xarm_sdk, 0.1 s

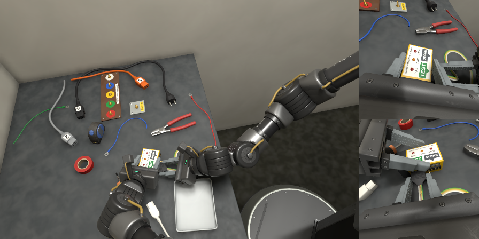R 588 121 21, 80 23 -55, 28 -96 0, 33. L 648 123 38, 22 -79 -57, -96 -27 0, 59. Base. Camera 350 376 849, 28 -46 -84, -90 -43 -7
right.set_servo_cartesian([587.6, 120.5, 20.8, -179.6, -56.5, 15.7])
right.set_gripper_position(251)
left.set_servo_cartesian([648.4, 122.9, 38.1, 179.5, -55.2, -73.8])
left.set_gripper_position(457)
base.move(0.0, 0.0, 0.0)

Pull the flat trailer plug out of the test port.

right.set_servo_cartesian([587.7, 120.7, 20.6, -179.6, -56.4, 15.5])
right.set_gripper_position(0)
left.set_servo_cartesian([648.3, 123.1, 38.1, 179.7, -55.2, -73.9])
left.set_gripper_position(380)
base.move(0.3, 0.0, 0.0)
